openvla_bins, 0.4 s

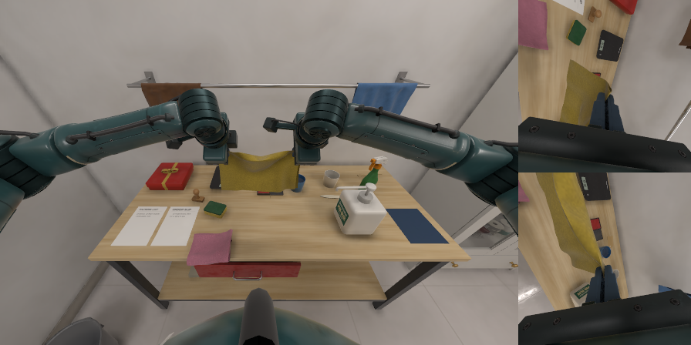R 105 -58 487, -1 17 99, 0 -99 17, 3. L -96 -58 490, 0 18 98, 0 -98 18, 2. Base. Head 0 38. Camera 1428, 0 -79 -61

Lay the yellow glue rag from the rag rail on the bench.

153 153 187 128 128 128 9 152 153 187 128 128 128 8 128 128 128 128 128
